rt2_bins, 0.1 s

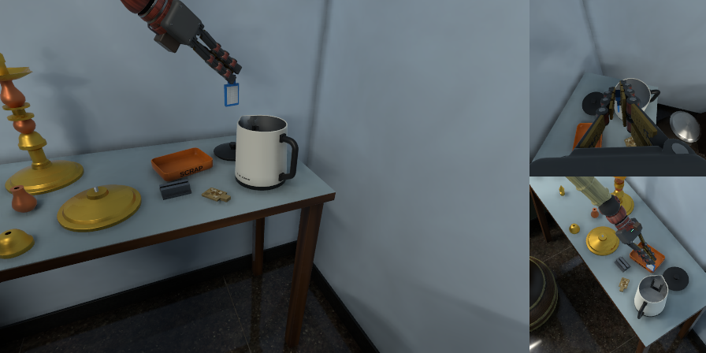R 830 -79 285, 70 -36 -62, -46 -89 0, 9. Camera 250 -403 396, 80 31 -51, 38 -92 4

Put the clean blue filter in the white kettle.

0 137 122 127 129 128 134 243
